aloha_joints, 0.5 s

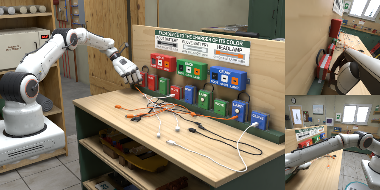R joints -32 60 48 -74 101 112, 785 242 48, 38 -5 -92, -7 -100 3, 0, tips 24 54 154, 26 78 157, 9 64 89, -14 62 79, -31 60 72. Torso joints 517. Base. Camera -275 -1300 570, 55 78 -30, 81 -58 -2
[-0.562, 1.050, 0.840, -1.300, 1.754, 1.962, 0.00, 0.024, 0.054, 0.154, 0.026, 0.078, 0.157, 0.009, 0.064, 0.089, -0.014, 0.062, 0.079, -0.031, 0.060, 0.072, 0.517, 0.000, 0.000, 0.000]

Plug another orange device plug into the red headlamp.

[-0.563, 1.041, 0.851, -1.302, 1.748, 1.968, 0.00, 0.026, 0.069, 0.146, 0.029, 0.062, 0.148, 0.009, 0.064, 0.089, -0.014, 0.062, 0.078, -0.031, 0.060, 0.072, 0.517, 0.000, 0.000, 0.000]
